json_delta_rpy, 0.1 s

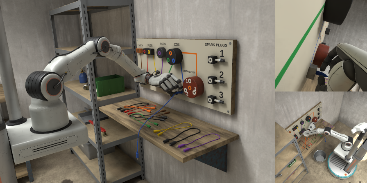R 798 20 915, 36 -62 -70, -6 -76 65, 6, tips 20 47 154, 25 85 157, 9 63 90, -15 60 80, -31 59 73. Base. Camera -118 -1049 1315, 49 83 -26, 85 -52 -7

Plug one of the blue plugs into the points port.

{"arm": {"position": {"x": -9.6, "y": 4.5, "z": 5.1}, "rotation": {"roll": -0.1, "pitch": 0.1, "yaw": -0.6}, "grip": 0.20, "thumb": {"thumb_x": -0.5, "thumb_y": -3.6, "thumb_z": 1.0}, "index": {"index_x": -0.3, "index_y": 5.8, "index_z": -0.3}, "middle": {"middle_x": 0.0, "middle_y": -0.6, "middle_z": 1.2}, "ring": {"ring_x": 0.2, "ring_y": -1.7, "ring_z": 6.8}, "little": {"little_x": 2.1, "little_y": -3.5, "little_z": 1.8}}}
